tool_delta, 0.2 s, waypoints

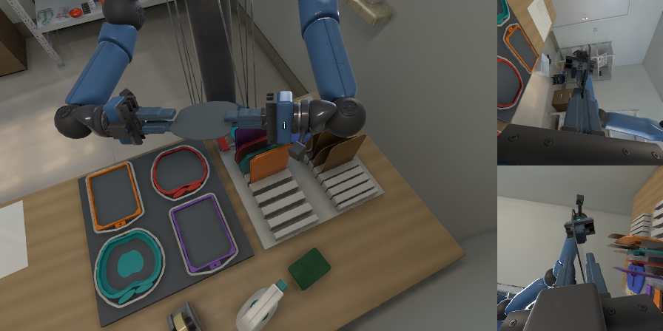R -166 439 356, 99 -11 -7, 8 94 -32, 20. L -37 424 347, -99 11 7, -8 -94 32, 2. Base. Camera 741, 0 87 49, 100 0 0

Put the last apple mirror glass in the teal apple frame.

R499500510500500500500 L500500500500500500498 B500500500
